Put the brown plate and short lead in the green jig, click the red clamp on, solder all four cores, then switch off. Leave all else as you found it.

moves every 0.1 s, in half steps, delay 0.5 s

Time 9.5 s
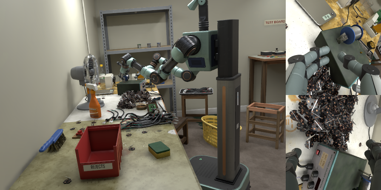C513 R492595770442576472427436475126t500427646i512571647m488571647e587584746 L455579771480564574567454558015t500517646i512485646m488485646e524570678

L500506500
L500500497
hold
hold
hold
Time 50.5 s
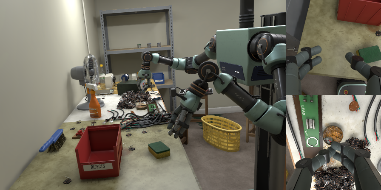C513 R495591670483598507403484485000t500496645i512504646m488505646e581555676 L523582459444583496489497599046t500533645i512469646m488469646e616581440

hold
hold
hold
hold
hold
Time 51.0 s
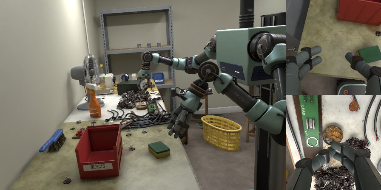C513 R495591670483598507403484485000t500496645i512504646m488505646e581555676 L523582459444583496489497599046t500533645i512469646m488469646e616581440

hold
hold
hold
hold
R477510488494520502500i500500499m500499500
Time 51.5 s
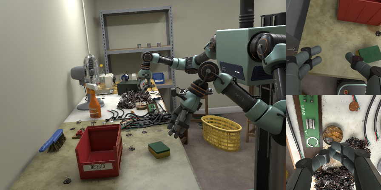C513 R495591670483598507403484485000t500496645i512504646m488505646e581555676 L523582459444583496489497599046t500533645i512469646m488469646e616581440

R449522472488542504500t500495500i500506500m500505500
R424534456483562504500t500484501i500516501m500515501
R416538450481572502500t500478500i500521501m500520500
R420536449480578501500t500482500m500517500
R428532453480580498500i500510500
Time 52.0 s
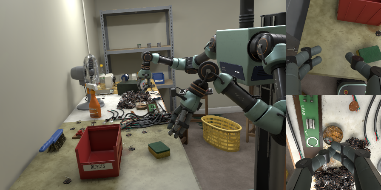C513 R495591670483598507402484485000t500496645i512504646m488505646e581555676 L523582459444583496489497599046t500533645i512469646m488469646e616581440

R442526457481582495500
R457520460482582491500
R482508468486578486500
R501500473488576479500
R518498481491574476500
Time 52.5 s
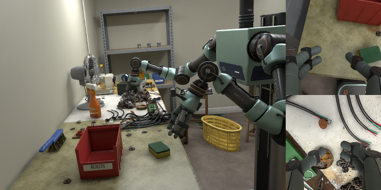C513 R475601659484599501412485545032t500475645i512524647m488524647e562567654 L522582459444583496488497599046t500533645i512469646m488469646e616581440

R527502483494570474500
R526516487498556478500
R518526491500540484500
R512522496501520492500
hold
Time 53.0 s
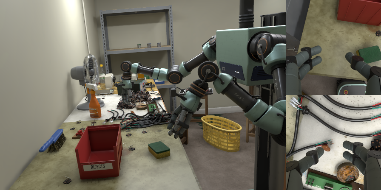C513 R469604650496600495462503592037t500473645i512526647m488526647e549562641 L523582459444583496489497599046t500533645i512469646m488469646e616581440

R503500500
hold
R503500500
R503516500
R503534500498500501500
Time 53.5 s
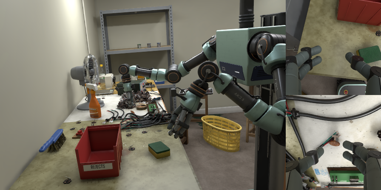C513 R473609648508599493499507600037t500473645i512526647m488526647e546561637 L523582459444583496489497599046t500533645i512469646m488469646e616581440

R503542500
R502538499
R502532499
R502522499
R503512500
hold
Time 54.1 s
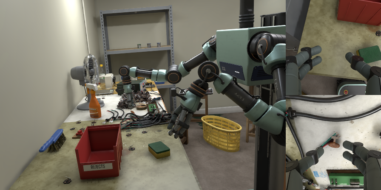C513 R473613648508599493499507600037t500473645i512526647m488526647e547562637 L523582459444583496489497599046t500533645i512469646m488469646e616581440

Rt500504500i500496500m500496500
Rt500505500i500495500m500495500
Rt500505500m500495500
Rt500505500i500495500m500495500
Rt500504500i500496500m500496500
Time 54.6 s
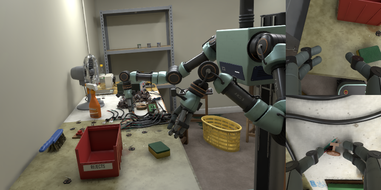C513 R473620648508599492499508600037t500473645i512526647m488526647e547563636 L523582459444583496489497599046t500533645i512469646m488469646e616581440

Rt500503499i500498499
Rt500507498i500497499m500495499
Rt500509496i500495498m500493497
Rt500508497
R503494500t500507498i500496499m500492497
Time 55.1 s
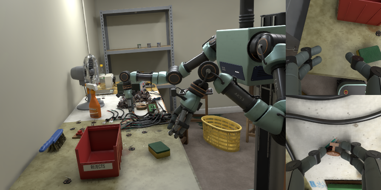C513 R473620648508599493499508600026t500478645i512521646m488521647e547563636 L523582459444583496489497599046t500533645i512469646m488469646e616581440

R503486500t500505499i500498500m500493498
R503478500
R502472499
R502466499
R502464499
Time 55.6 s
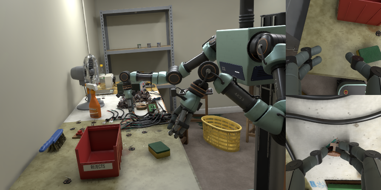C513 R473620648508599492499508600021t500481644i512518645m488520646e547563636 L523582459444583496489497599046t500533645i512469646m488469646e616581440

R503474500
R503488500
hold
hold
R504482505492490509500
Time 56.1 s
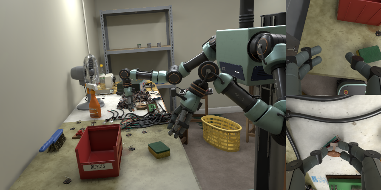C513 R473615648508599492499508600021t500481645i512517646m488520646e547562637 L523582459444583496489497599046t500533645i512469646m488469646e616581440

R508468509484480521500
R511474514478474530500
R511490514478472536500t500507498i500497499m500492498
R511500514477470539500t500508498m500491498
R510502512479470540500i500496499m500490497
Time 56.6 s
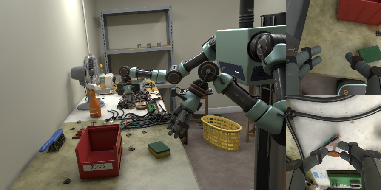C513 R473612648507599492498508600021t500481645i512517646m488520646e547562637 L523582459444583496489497599046t500533645i512469646m488469646e616581440

R510504510480472539500m500489497
R509502508481472541500i500498500
R506500508483474542500t500505498i500501500m500490497
R505498506483474542500m500493498
R505494506481474544500t500504499i500502501m500494499
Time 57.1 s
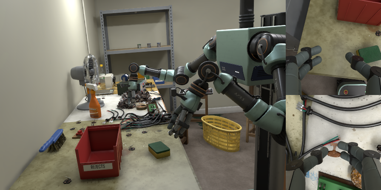C513 R475608651483595473470521593019t500482645i512516645m488521647e560567652 L523582459444583496489497599046t500533645i512469646m488469646e616581440

R505490506481476544500t500504499i500502501m500492498
R506486508481478544500t500503499i500501500m500493498
R508482507483482542500t500502499i500501500m500494498
R508484507484482544500t500501499
R508490507484484544500t500502499
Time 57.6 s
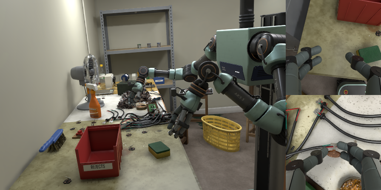C513 R476608652460578453441518579019t500482645i512515645m488521647e576566666 L523582459444583496489497599046t500533645i512469646m488469646e616581440

R505508506484488544500t500504499
R504526505487490541500
R504538502491492528500
R503538500496496514500
R503522497
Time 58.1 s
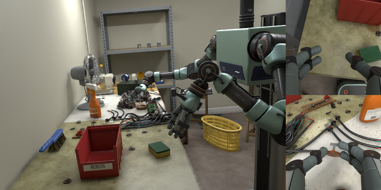C513 R476605654445551434424502565021t500480645i512517645m488520647e585564671 L523582459444583496489497599046t500533645i512469646m488469646e616581440

R503506497
hold
hold
R501506502500498500500
R500514500498498501500
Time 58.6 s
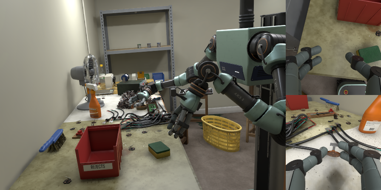C513 R477612655439531427421489561021t500480645i512517646m488520647e582570666 L523582459444583496489497599046t500533645i512469646m488469646e616581440

R502518499
R502518499497498500500
R503516500
R502512499
R504508499
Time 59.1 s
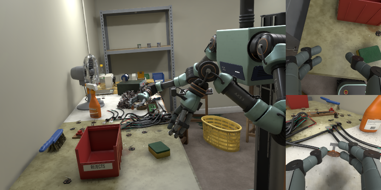C513 R477613655440531426421489560021t500480645i512517646m488520647e580570665 L523582459444583496489497599046t500533645i512469646m488469646e616581440

R506504501
R505502503
R505500503
R504500502t500505499i500498500
Rt500506498m500493498
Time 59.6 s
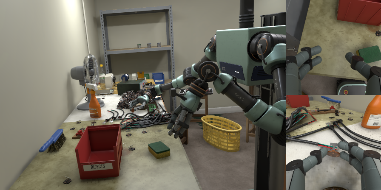C513 R477618655441530425420490559021t500480645i512517646m488520647e576571661 L523582459444583496489497599046t500533645i512469646m488469646e616581440

Ri500497499
Rt500507498i500496499m500492498
Rt500506498i500497499m500494498
Rt500502499i500499500m500498499
Rt500499500i500501500m500501500
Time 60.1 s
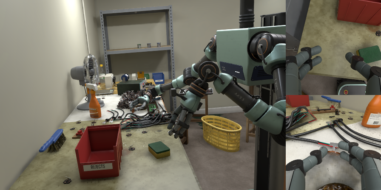C513 R478619656441530425420490559021t500480646i512517646m488520647e575571661 L523582459444583496489497599046t500533645i512469646m488469646e616581440

Rt500498500i500503500m500502500
Rt500497500i500504500m500504500
Rt500496500i500505500m500505500
Rt500493500i500508501m500506500
Rt500494500i500507501
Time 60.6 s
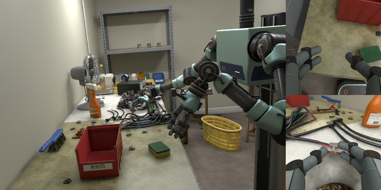C513 R478619656440530425420490559021t500480646i512517646m488520647e575571661 L523582459444583496489497599046t500533645i512469646m488469646e616581440

hold
Ri500503500
R503494500
R503474500
R503454500
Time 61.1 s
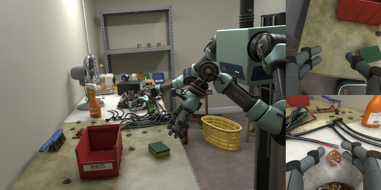C513 R478619656441530425420490559034t500474646i512524646m488526647e575571661 L523582459444583496489497599046t500533645i512469646m488469646e616581440

R503440500509498498500
R504440502518496493500t500505500i500496500m500495500
R504456502528494487500t500512500i500488500m500488500
R504480502536494484500m500488500
R504492502540492483500t500503499i500498500m500497499
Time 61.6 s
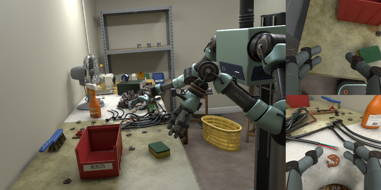C513 R478616656440530425420490559040t500471646i512528646m488528647e577571662 L523582459444583496489497599046t500533645i512469646m488469646e616581440

R505496503542490482500t500507498i500495499m500495498
R504494502542488482500t500502500i500499500m500498500
R503494503541488480500t500505499i500496499m500496499
R501496502541488480500t500506498i500495499m500494499
R502496499541488480500t500501500i500499500m500500501
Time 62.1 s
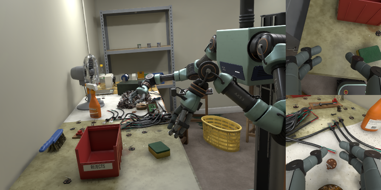C513 R478607656447551432417485553020t500481646i512518646m488518647e583565670 L523582459444583496489497599046t500533645i512469646m488469646e616581440

R502494499539488481500t500502500i500498500m500499500
R503492500539488481500t500496502i500501501m500503501
R504490502541486480500i500501501
R505490503539486479500
R505490503540486476500
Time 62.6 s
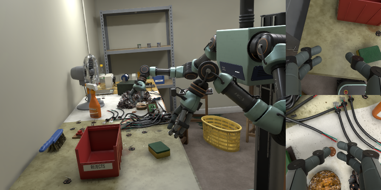C513 R479607658465580452409483538009t500487644i512514646m488513645e578563669 L523582459444583496489497599046t500533645i512469646m488469646e616581440

R504496502538488477500
R503508500532488479500
R504522502524490486500
R504518502514494492500
hold
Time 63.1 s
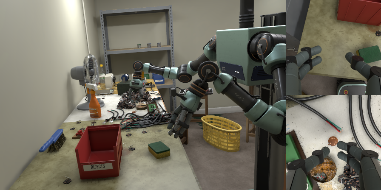C513 R480606659485597480403490522014t500484645i512515647m488515646e567565660 L523582459444583496489497599046t500533645i512469646m488469646e616581440

hold
hold
R502512496500528500500
R504526492500552500500
R504536492500556500500
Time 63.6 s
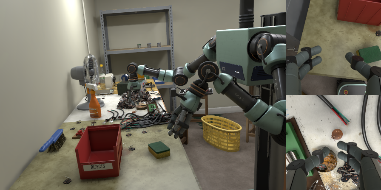C513 R481609660500600500401500513014t500484646i512515647m488516646e558567649 L523582459444583496489497599046t500533645i512469646m488469646e616581440

R503536495500542500500
R502532496500526500500
R503524497500512500500t500504500i500496500m500496500
R502512499t500505500i500495500
Rt500505500i500495500m500495500
Rt500505500i500495500m500495500
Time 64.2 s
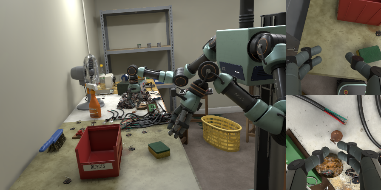C513 R481613659500600500408500539014t500484646i512515647m488516646e559569648 L523582459444583496489497599046t500533645i512469646m488469646e616581440

Rt500505500i500495500m500495500
Rt500505500i500494500m500495500
R503496500t500504500m500495500
R503492500t500503499i500497499m500498499
R503488500t500506497i500495497m500496498
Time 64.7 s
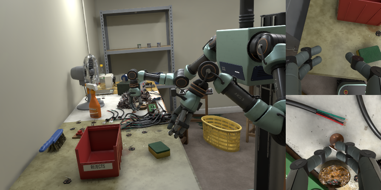C513 R481619658500600500413500550006t500488646i512511647m488512646e559570646 L523582459444583496489497599046t500533645i512469646m488469646e616581440

R503480500t500506497m500496498
R500472500i500495498
R500466500
R502464499
R503476500
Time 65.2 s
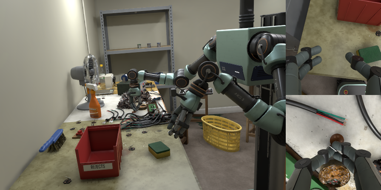C513 R481619658500600500413500550000t500494646i512506647m488506647e559570646 L523582459444583496489497599046t500533645i512469646m488469646e616581440

R503488500
hold
hold
R513474516500476503500
R524450532498450507500
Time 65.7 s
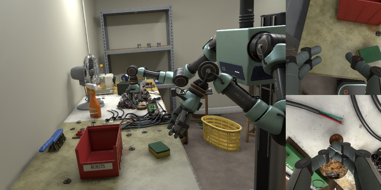C513 R481612658500600500413500550000t500495645i512505646m488504646e558569647 L523582459444583496489497599046t500533645i512469646m488469646e616581440

R536444551498428510500
R542458556498418510500
R548472556499412506500
R552484555500408503500
R557498552500408500500
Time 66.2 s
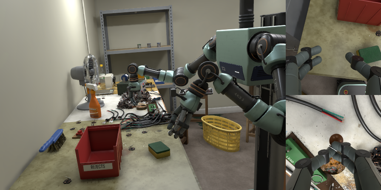C513 R482608660499600500408499540000t500495645i512505646m488504646e559568649 L523582459444583496489497599046t500533645i512469646m488469646e616581440

R563510549500410497500
R561524543501418494500
R553536537501428494500
R536542522500452497500
R522540511499472498500
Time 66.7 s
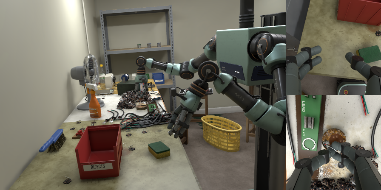C513 R493600674495600496406494467000t500495645i512505646m488504646e572561667 L523582459444583496489497599046t500533645i512469646m488469646e616581440

R511526504
hold
hold
hold
hold
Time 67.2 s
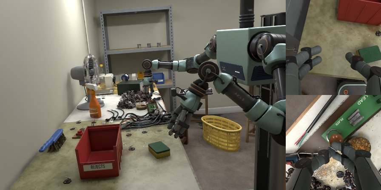C513 R506609683501600495441496419000t500495645i512505646m488504646e584555677 L523582459444583496489497599046t500533645i512469646m488469646e616581440

R499502498500498500500
R497506497497498500500
R499510496
R502510499
R503512500
R503510500
hold
